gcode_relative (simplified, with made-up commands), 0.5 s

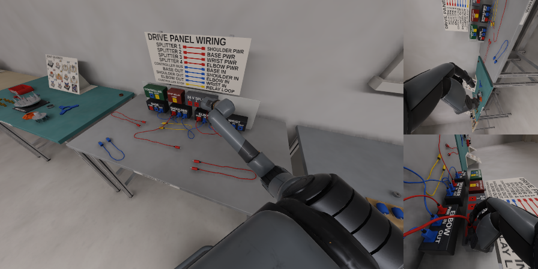R 686 -430 152, 52 -54 -66, 83 51 24, 1, tips 16 34 108, 25 57 109, 6 45 63, -14 43 57. L 515 393 286, 66 41 -64, -64 74 -19, 15, tips 17 -24 123, 25 -69 125, 6 -44 75, -13 -40 66. Base. Head -31 44. Camera 118 -39 598, 62 -37 -69, -51 -86 0

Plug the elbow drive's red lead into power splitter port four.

T1 G91 G1 X1.0 Y0.2 Z-0.1 A0.0 B0.0 C0.0 S0.0
T1 M100 (thumb) -1.2 -3.1 2.8
T1 M100 (index) 0.0 2.6 3.5
T2 G91 G1 X0.0 Y0.0 Z0.0 A0.0 B0.0 C0.0 S15.5
